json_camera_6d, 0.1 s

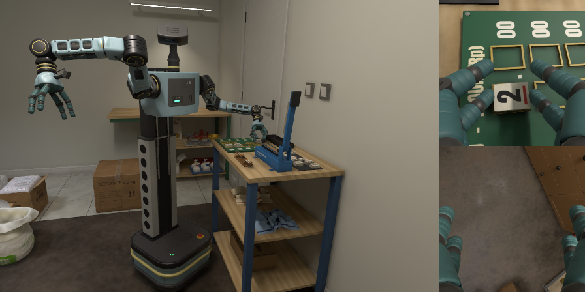R -569 -117 925, 20 97 -10, -25 -5 -97, 112, tips 19 -66 131, 19 66 131, -19 66 131, -19 -66 131. L 266 -50 1781, 5 87 -49, -98 -6 -19, 36, tips 19 26 131, 19 -26 131, -19 -27 131, -19 26 131. Base. Camera 468, 2 -96 -27
{"right": {"position": [-0.569, -0.117, 0.925], "rotation": [0.946, -0.223, -0.234, -0.250, -0.047, -0.967], "gripper": 0.112, "thumb": [0.019, -0.066, 0.131], "index": [0.019, 0.066, 0.131], "middle": [-0.019, 0.066, 0.131], "ring": [-0.019, -0.066, 0.131]}, "left": {"position": [0.266, -0.050, 1.781], "rotation": [0.195, -0.486, -0.852, -0.980, -0.055, -0.193], "gripper": 0.036, "thumb": [0.019, 0.026, 0.131], "index": [0.019, -0.026, 0.131], "middle": [-0.019, -0.027, 0.131], "ring": [-0.019, 0.026, 0.131]}, "base": [0.000, 0.000, 0.000]}

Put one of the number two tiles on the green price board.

{"right": {"position": [-0.569, -0.117, 0.926], "rotation": [0.946, -0.224, -0.234, -0.250, -0.047, -0.967], "gripper": 0.112, "thumb": [0.019, -0.066, 0.131], "index": [0.019, 0.066, 0.131], "middle": [-0.019, 0.066, 0.131], "ring": [-0.019, -0.066, 0.131]}, "left": {"position": [0.267, -0.048, 1.781], "rotation": [0.175, -0.501, -0.848, -0.982, -0.030, -0.185], "gripper": 0.036, "thumb": [0.019, 0.027, 0.131], "index": [0.019, -0.026, 0.131], "middle": [-0.019, -0.021, 0.130], "ring": [-0.019, 0.021, 0.130]}, "base": [0.000, 0.000, 0.000]}
